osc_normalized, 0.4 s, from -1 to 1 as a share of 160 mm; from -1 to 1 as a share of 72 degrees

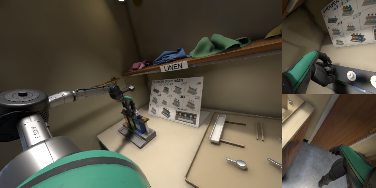R 448 -217 93, 0 0 -100, 100 1 0, 96, tips 15 -12 123, 21 106 124, 4 106 125, -13 107 122, -28 104 102. L 308 735 157, 1 -1 -100, -60 -80 0, 41, tips 16 -19 124, 24 -75 126, 7 -74 125, -10 -41 61, -22 -40 55. Base. Head 67 9. Camera 175 85 440, 32 91 -27, 88 -39 -27

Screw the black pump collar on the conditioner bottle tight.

[0.000, 0.000, 0.000, 0.000, 0.000, 0.000, -1.00, 0.000, 0.000, 0.000, 0.000, 0.000, 0.000, 0.000, 0.000, 0.000, 0.000, 0.000, 0.000, 0.000, 0.000, 0.000, -0.006, 0.001, -0.009, -0.005, 0.007, 0.610, 0.16, 0.000, 0.000, 0.000, 0.000, 0.002, -0.006, 0.000, 0.000, 0.000, 0.000, 0.004, 0.007, 0.001, 0.003, 0.007, 0.000, 0.000, 0.000, 0.000, 0.000]
